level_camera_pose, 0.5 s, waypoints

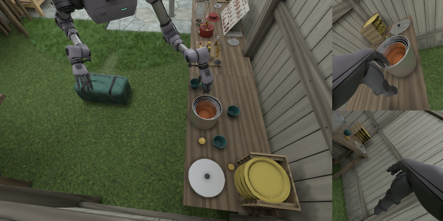R -494 773 636, 4 83 -55, 58 -47 -66, 96, tips 15 -12 123, 26 106 124, 5 106 125, -16 106 122, -40 102 103. L 231 866 693, -1 100 2, -41 -3 91, 68, tips 14 -6 125, 24 -89 126, 5 -89 125, -11 -40 66, -27 -37 60. Base. Camera 1867, -1 86 51, 100 2 0
R376693409504583445558453434096t500500500i500500500m500500500r500500500l500500500 L558716423499600502459497591068t500500500i500500500m500500500r500500500l500500500 B500500500

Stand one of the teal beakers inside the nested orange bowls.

L554737460500600500459500591096t501516499i501484499m500484500
